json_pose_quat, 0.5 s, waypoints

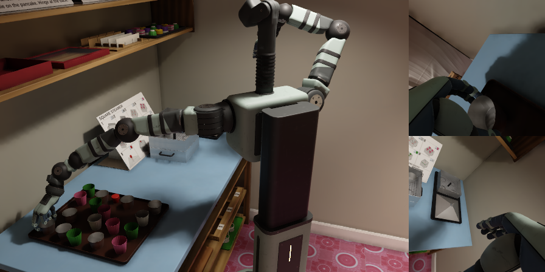R 401 -201 518, -1 0 -100, 100 0 -1, 81, tips 13 -10 103, 18 89 104, 3 90 105, -11 90 102. L 249 801 42, 0 1 -100, 56 -83 -1, 49, tips 12 -8 105, 20 -69 105, 5 -70 105, -9 -34 55. Base. Camera -957 675 863, 84 -36 -42, -41 -91 -3
{"right": {"position": [0.401, -0.201, 0.518], "rotation": [0.005, -0.707, -0.707, 0.003], "gripper": 0.081, "thumb": [0.013, -0.010, 0.103], "index": [0.018, 0.089, 0.104], "middle": [0.003, 0.090, 0.105], "ring": [-0.011, 0.090, 0.102]}, "left": {"position": [0.249, 0.801, 0.042], "rotation": [0.004, -0.956, -0.293, 0.000], "gripper": 0.049, "thumb": [0.012, -0.008, 0.105], "index": [0.020, -0.069, 0.105], "middle": [0.005, -0.070, 0.105], "ring": [-0.009, -0.034, 0.055]}, "base": [0.000, 0.000, 0.000]}

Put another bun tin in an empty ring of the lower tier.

{"right": {"position": [0.401, -0.202, 0.518]}, "left": {"position": [0.271, 0.761, 0.109], "rotation": [0.002, -0.980, -0.201, -0.001], "gripper": 0.048, "thumb": [0.012, -0.009, 0.105], "index": [0.020, -0.070, 0.105], "ring": [-0.009, -0.033, 0.055]}}
